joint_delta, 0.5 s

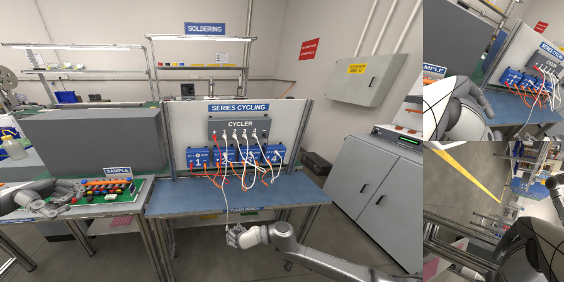R joints 20 53 -57 95 -39 23 1, 551 -133 667, 79 45 -42, -52 85 -6, 10, tips 17 33 122, 18 70 123, 7 47 80, -11 43 71. L joints 3 54 29 110 -73 81 -144, 441 339 1022, -11 -88 -47, -99 8 9, 11, tips 17 -31 122, 18 -70 123, 7 -47 80, -11 -43 71. Torso joints 609. Base. Camera 145 -7 1340, 90 -7 -44, -8 -100 0

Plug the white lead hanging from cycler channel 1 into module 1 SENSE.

R442443549457530504448499t500500500i500500500m500500500r500501499 L500500500500500500500499t500500500i500500500m500500500r500500500 B500500500
